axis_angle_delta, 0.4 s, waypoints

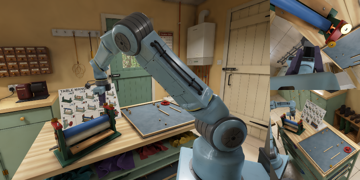R 581 -67 1095, 0 1 -100, 33 -95 -1, 33. Base. Camera 144 460 1291, 41 -89 -21, -91 -41 -6

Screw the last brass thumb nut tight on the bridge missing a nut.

position: -9.0 -10.7 -3.2; rotation: -0.14 0.02 0.99 2.9
base: 0.0 0.0 0.0
